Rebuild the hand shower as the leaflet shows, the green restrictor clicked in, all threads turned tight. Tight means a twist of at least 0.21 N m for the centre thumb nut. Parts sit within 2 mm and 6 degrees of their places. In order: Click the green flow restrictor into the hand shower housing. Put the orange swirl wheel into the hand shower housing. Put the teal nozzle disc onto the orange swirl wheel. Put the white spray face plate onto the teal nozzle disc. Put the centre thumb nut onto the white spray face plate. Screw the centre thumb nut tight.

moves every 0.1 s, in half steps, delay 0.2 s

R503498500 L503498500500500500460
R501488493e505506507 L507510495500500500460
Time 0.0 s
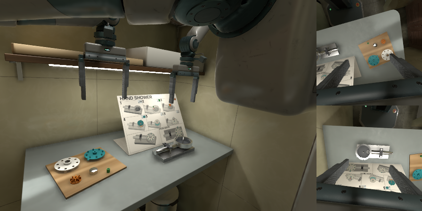C513 R532538434500600500416500445128e582408463 L455530383500600500416500445128e409479313

R496474483e512508510 L511528491500502500460
R489450467e523512517 L517558483500504500460
R484424452e520502507 L521586481500508500460
R479406442e512478489 L521610481500508500475
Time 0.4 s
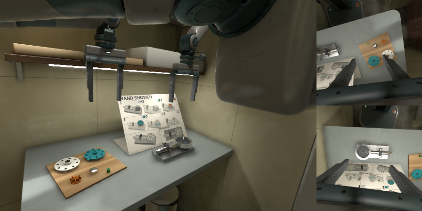C513 R531535433500600500416500445128e583408464 L455533382500600500416500446070e409480313

R477396438e503456469 L517622486502510501500
R477392435e497446458 L515626492502510501500
R475392431e497446455 L510628495502510501500
R472392431e497448455 L506628500500508500500
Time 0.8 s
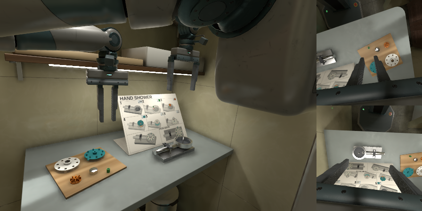C513 R527520423500600500416500445128e585405462 L458552379500600500413500450030e411488310

R474392432e497452455 L502630504500508500500
R475396437e498456456 L499624507502508501500
R479404442e497462461 L499614507502510501500
R484422452e496472468 L499592507502508501500
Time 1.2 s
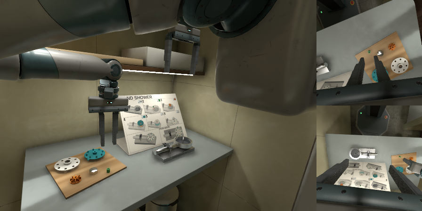C513 R522501411500600501416500445128e585395453 L459575379501600499411500455030e413498308

R487442463 L500568506502506501500
R494464476 L500542503502504501500
L503518503
hold
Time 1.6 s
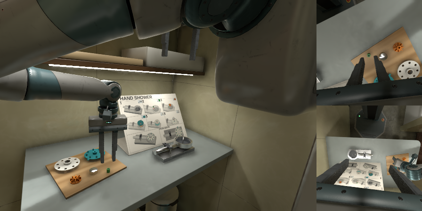C513 R519488404500600500416500445128e585389447 L458591381500600499409500459030e416506309

L503498497
R504498495
R501498498502500501500 L503496497
hold
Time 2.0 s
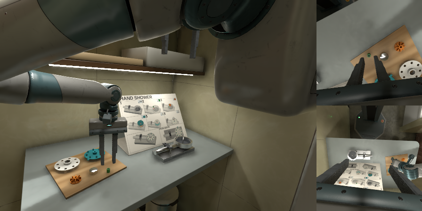C513 R519487402501600499416500445128e584388445 L458593381500600500409500460030e416507309

L504494495
R491496511
R502496494500500500500
hold
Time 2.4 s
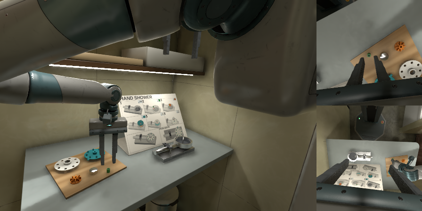C513 R520487401502600499416501446128e585388445 L458593381500600500409500460030e416508309

hold
R496496505502500501500e497512513
R495496506e496520520
Re495528527
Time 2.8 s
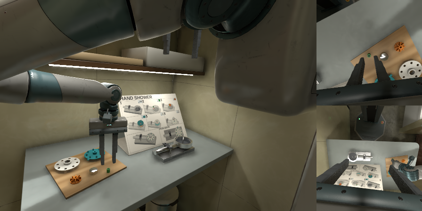C513 R520487401502600499416501446128e584389446 L458592381500600500409500460030e416507309

hold
hold
hold
hold
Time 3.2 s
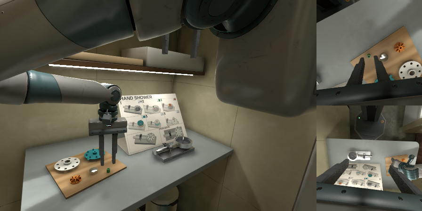C513 R519487401501600499416501446128e584392449 L458593380500600500409500460030e416507309

hold
R504498498 E497494
E485475
E466445
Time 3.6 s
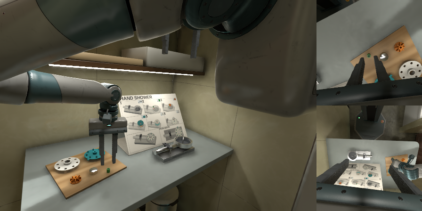C513 R519487401501600499416501446128e584392449 L458592380500600500409500460030e416507309

E445411
E427381
E414359
E407348
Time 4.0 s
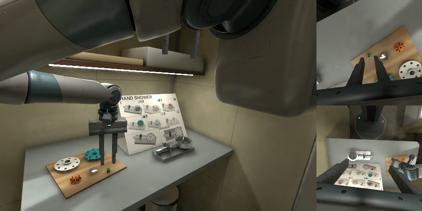C513 R519487402501600499416501446128e584392449 L458592381500600500409500460030e416507309

E408350
E416363
E431388
E452422
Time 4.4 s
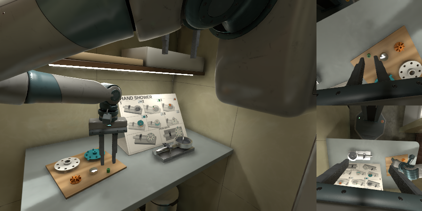C513 R519487402501600499416501446128e584392449 L458592380500600500409500460030e416507309

hold
hold
hold
hold
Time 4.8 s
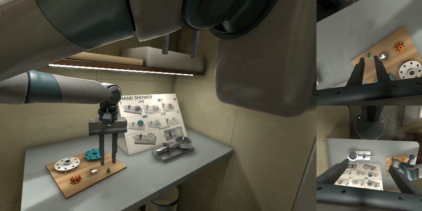C513 R519487402501600499416501446128e584392449 L458592381500600500409500460030e416507309

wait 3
R504500498 L502496500
R504508498e498512502 Le498504504
R504518500e498522502 Le496510502
R504528500e498534504 Le494518502
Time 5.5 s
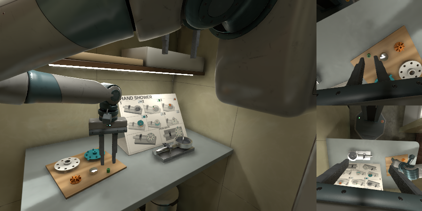C513 R519487402501600499416501446128e584392449 L458592381500600500409500460030e416507309

R502534500e498542504 Le494522502
R502538500e498544502 Le494524502
R504538500e498544502 Le494524502
R504532498e498536502 L502498498e494520502
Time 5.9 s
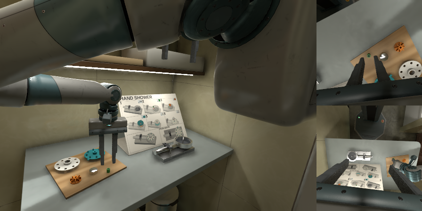C513 R519493402501600499416501446128e584396449 L458592381500600500409500460030e416510309

R504522498e498528502 Le496516502
R504512498
hold
hold
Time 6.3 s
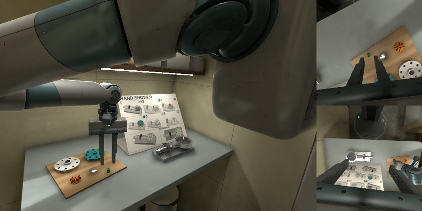C513 R519498402501600499416501446128e584402449 L458592381500600500409500460030e415513309

hold
L504500500 E501502
E510515
E526541
E546575
E566608
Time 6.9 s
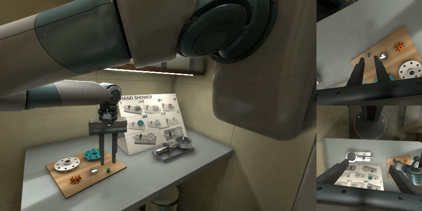C513 R519498401501600499416501446128e584403449 L458592381500600500409500460030e415514309

E582634
E591649
E593653
E588644
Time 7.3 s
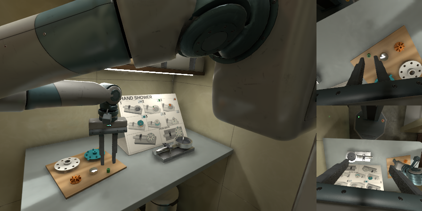C513 R519498401501600499416501446128e584403449 L458592381500600500409500460030e415514309

E575623
E557592
E534556
hold
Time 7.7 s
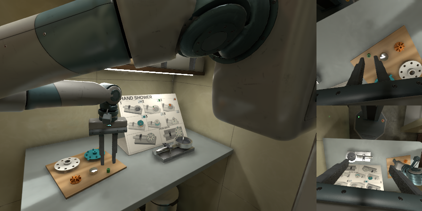C513 R519498401501600499416501446128e584403449 L458592381500600500409500460030e415514309

hold
hold
hold
hold
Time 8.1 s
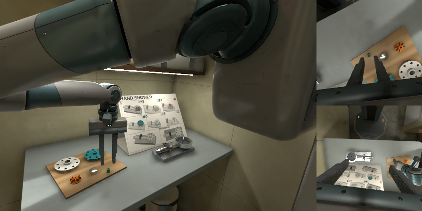C513 R519498401501600499416501446128e584403449 L458592381500600500409500460030e415514309

hold
L503512500
L503526500
L503538500
L502536501
L503526500
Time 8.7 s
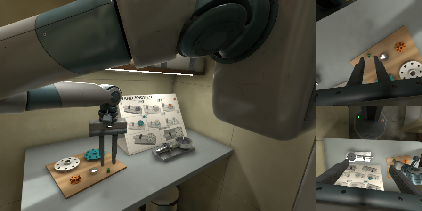C513 R519498401501600499416501446128e584403449 L458594381500600500409500460030e415515309

hold
hold
L503498500500500500470
hold
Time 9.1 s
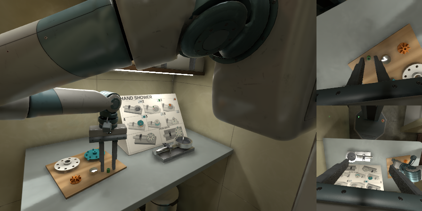C513 R519498402501600499416501446128e584403449 L458600381500600500409500460030e416517309

hold
hold
hold
hold
hold
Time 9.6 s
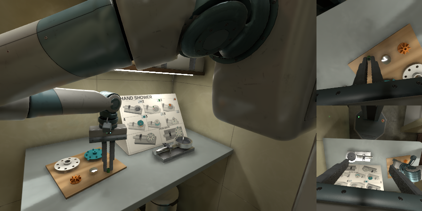C513 R519498401501600499416501446128e584403449 L458600381500600500409500460011e416517309

hold
L504496498
hold
L504496498
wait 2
L503486500
L504470501500502500500
L510440506500508500500
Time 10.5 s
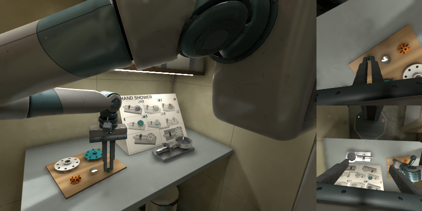C513 R519498401501600499416501446128e584403449 L458599381500600500409500460011e416517309

L520420514500518500500
L542416531500530500500
L565432550499540502500
L586460569499546502500e512514627
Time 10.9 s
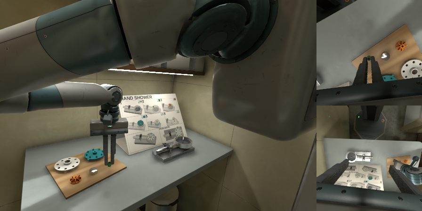C513 R519498401501600499416501446128e584403449 L460591382500600500407500463011e415514310

L598484579499548502500e525524643
L604498581500548500500
L607502581500548500500
L608502583501548498500
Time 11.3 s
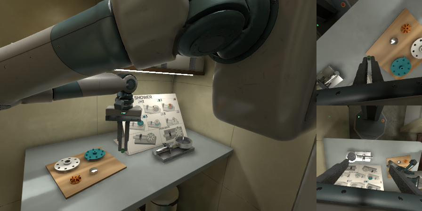C513 R519498402501600499416501446128e584403449 L472583392500600500401499488011e416516329

L610502581501548498500
L611502580501548498500
L612498578500546500500
L613492574500546500500
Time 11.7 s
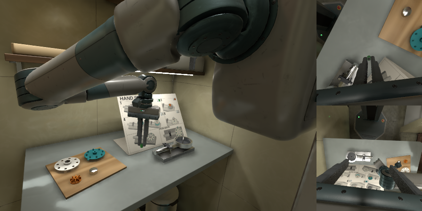C513 R519498401501600499416501446128e583403449 L490584406500600499401500517011e425521354

L616488571500548500500e581492617
L616484568503548500500e585486610
L616484565503548500500
L609484560501548498500
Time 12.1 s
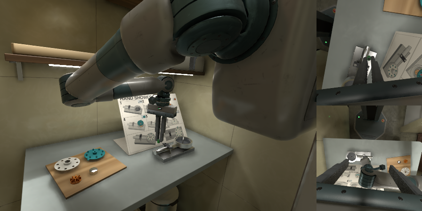C513 R519498402501600499416501446128e583403449 L509583420500600499410500544011e439522375

L599484556501546498500
L578488544501540498500
L555492531501530498500
L529494515501518498500
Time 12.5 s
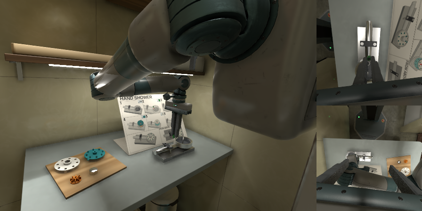C513 R519498402501600499416501446128e583403449 L528581431500600499427500568011e454519392

hold
L504498498
hold
hold
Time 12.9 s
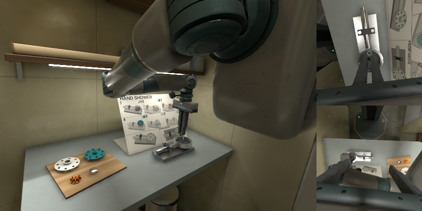C513 R520498402501600499416501446128e583403449 L536580435500600499437501578011e460517398

R501498498
hold
L500498497
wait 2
L498514499
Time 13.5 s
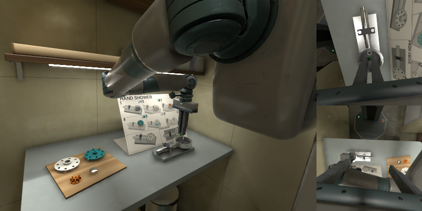C513 R519498402501600499416501446128e583403449 L536580435500600500437501578011e460517397

L497528500
L496542499
L498546499502500501500
L500544497
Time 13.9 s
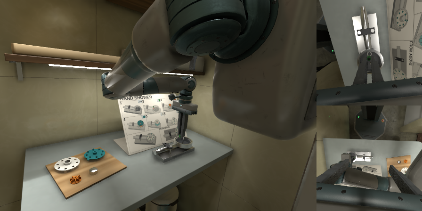C513 R519498402501600499416501446128e583403449 L535583435500600499437501578011e460519397

L501538498
L501522498
hold
hold
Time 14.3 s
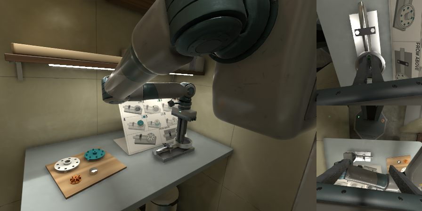C513 R519498402501600499416501446128e583403449 L535590435500600500437500578011e461523395

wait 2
L501500498
L501502498
L503506497
L503508497
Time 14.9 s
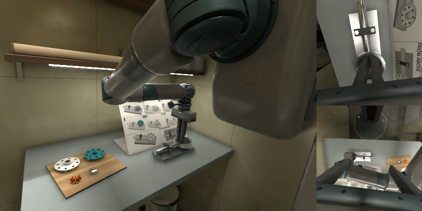C513 R519498402501600499416501446128e583403449 L535591435500600500437500578011e461523395

L501510498
L501510498
L500514497
L500516497
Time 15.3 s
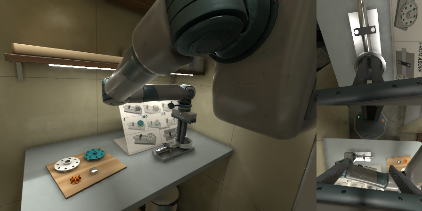C513 R519498402501600499416501446128e583403449 L535592435500600500437500578011e461524395

L500514497
L500518497
hold
hold
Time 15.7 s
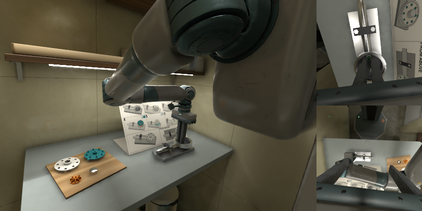C513 R519498402501600499416501446128e583403449 L535593436500600500437500578011e461525395

hold
L500508497
L500502497
L500498497
L500494497
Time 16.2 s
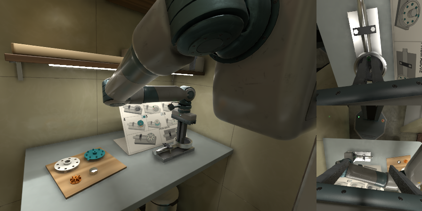C513 R519498402501600499416501446128e583403449 L535594435500600500437500578011e462525394

L500492497
hold
hold
L500498497
hold
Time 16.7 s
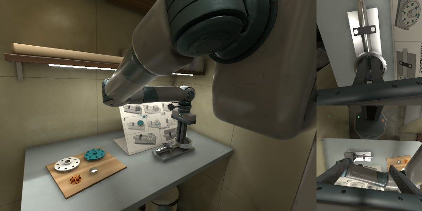C513 R519498402501600499416501446128e583403449 L535594436500600500437500578011e461525394

hold
hold
hold
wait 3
L500498497500500500510
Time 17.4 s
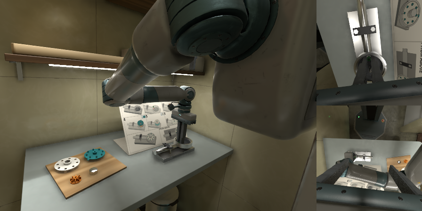C513 R519498402501600499416501446128e583403449 L535594436500600500437500578011e461525394

L500498497500500500504
hold
hold
L501496498
L501484498
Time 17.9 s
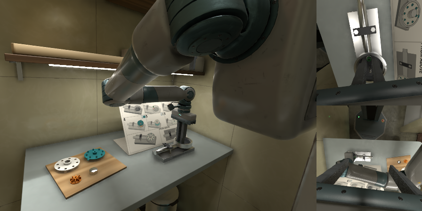C513 R519498402501600499416501446128e583403449 L535594435500600500437500578015e461525394

L501470498
L501462498
L500464497
L500472497
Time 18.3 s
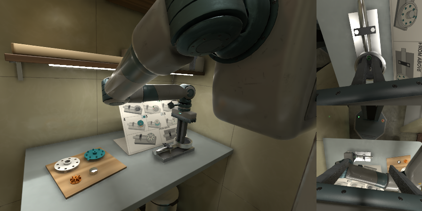C513 R519498402501600499416501446128e583403449 L535591435500600500437500578015e461524395

L497480492499500502535
L482486472
L465490446
L444492418500498500500
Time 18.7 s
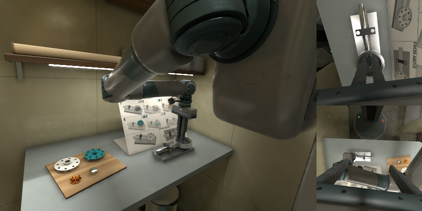C513 R519498402501600499416501446128e583403449 L535586435500600500437500578029e460521396

L432494402500496500500
L419496398
L410498402498496499500
L402500411498496499500
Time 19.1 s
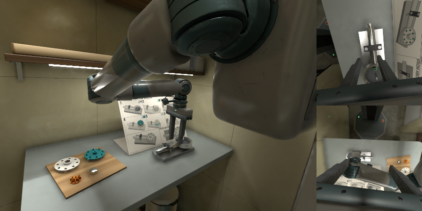C513 R519498402501600499416501446128e583403449 L525585421500600500436499577050e451522388

L396502419497496500500
L391504425499496502500
L388506428499496502500
L388508430
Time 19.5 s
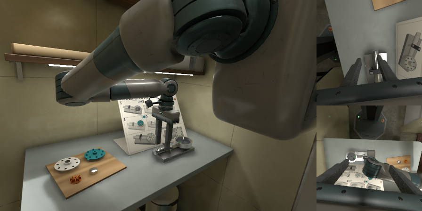C513 R519498402501600499416501446128e583403449 L508585406500600500434500575050e435521370

L388508430500496500500e432462368
L389506433499496502500
L387506435499496502500
L387506435499496502500
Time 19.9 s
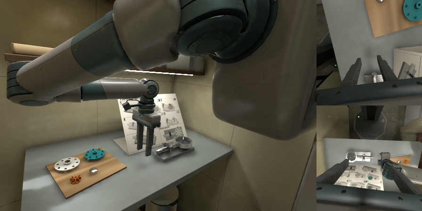C513 R519498402501600499416501446128e583403449 L488587394500600500433500574050e421517348

L387508435500496500500
L387508435500496500500
L387508435500496500500
L386506436499496502500
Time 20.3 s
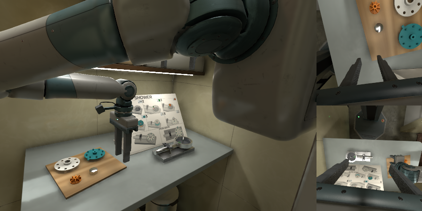C513 R519498402501600499416501446128e584403449 L468588383500600500431500572050e413509324

L387506438499496502500
L395506441499496502500
L408508447502496501500
L429508460502496501500
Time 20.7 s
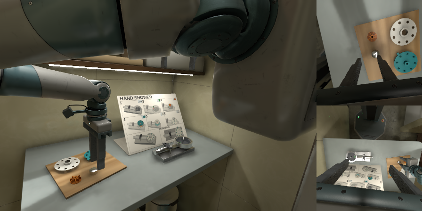C513 R519498401501600499416501446128e584403449 L448590372500600499429501571050e412502301

L451508471e506482463
L473504485e502488486
hold
hold
